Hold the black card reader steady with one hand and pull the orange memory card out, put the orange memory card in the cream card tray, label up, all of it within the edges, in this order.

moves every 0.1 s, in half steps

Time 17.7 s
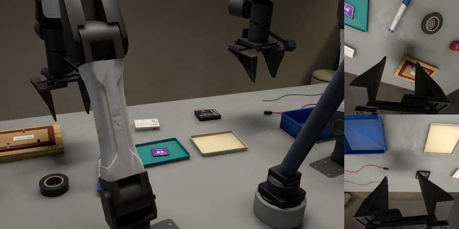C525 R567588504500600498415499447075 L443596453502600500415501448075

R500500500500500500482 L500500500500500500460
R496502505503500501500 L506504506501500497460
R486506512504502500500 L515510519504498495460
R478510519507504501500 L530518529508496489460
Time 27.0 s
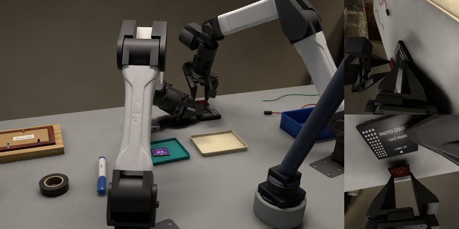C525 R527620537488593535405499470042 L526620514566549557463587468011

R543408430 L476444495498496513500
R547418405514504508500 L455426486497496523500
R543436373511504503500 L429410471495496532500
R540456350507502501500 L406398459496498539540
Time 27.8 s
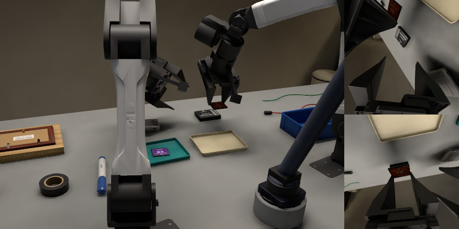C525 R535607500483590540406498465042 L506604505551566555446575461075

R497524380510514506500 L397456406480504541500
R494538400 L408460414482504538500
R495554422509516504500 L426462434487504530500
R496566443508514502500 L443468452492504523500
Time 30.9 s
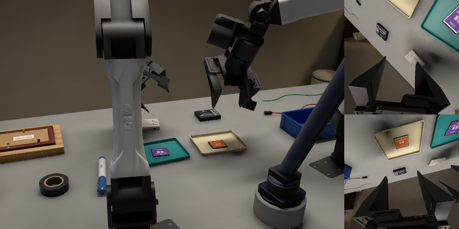C525 R540599480483588544405496470075 L492601491539581544433558454075

hold
hold
hold
hold
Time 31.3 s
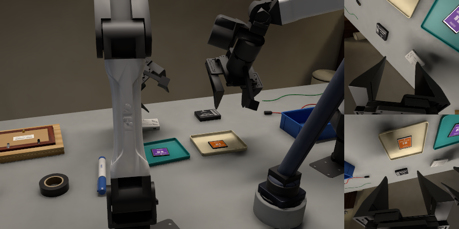C525 R541599480485589544405498470075 L492601491539581544433558454075

hold
hold
hold
hold
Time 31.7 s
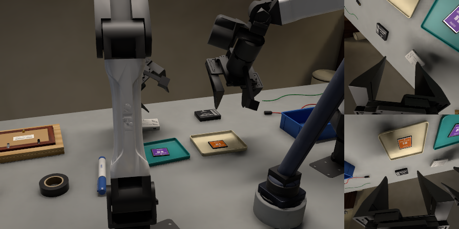C525 R541599480485589544405498470075 L492601491539581544433558454075

hold
hold
hold
hold
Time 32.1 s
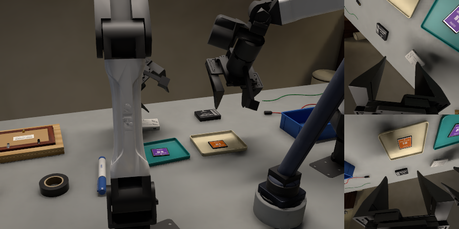C525 R541599480485589544405498470075 L492601491539581544433558454075

done
